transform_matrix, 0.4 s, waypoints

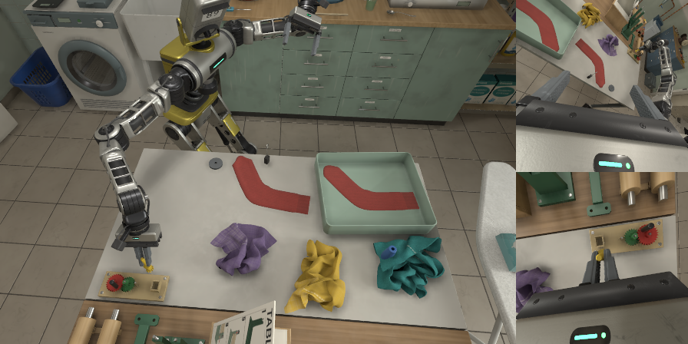R 331 -754 937, 20 -37 -91, -87 -49 0, 9. L 420 88 1202, 21 -79 -57, -74 -52 43, 110. Base. Camera 798 -898 1835, -30 53 -80, 87 48 -1
right matrix: 0.447 -0.871 0.204 0.331 -0.789 -0.492 -0.368 -0.754 0.420 0.004 -0.907 0.937; gripper: 0.009
left matrix: 0.639 -0.739 0.215 0.420 -0.331 -0.516 -0.790 0.088 0.695 0.434 -0.574 1.202; gripper: 0.110
base: 0.000 0.000 0.000

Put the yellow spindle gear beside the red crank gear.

right matrix: 0.370 -0.914 0.168 0.302 -0.825 -0.407 -0.392 -0.803 0.426 0.006 -0.905 0.921; gripper: 0.001
left matrix: 0.639 -0.739 0.214 0.420 -0.331 -0.516 -0.790 0.088 0.694 0.434 -0.574 1.202
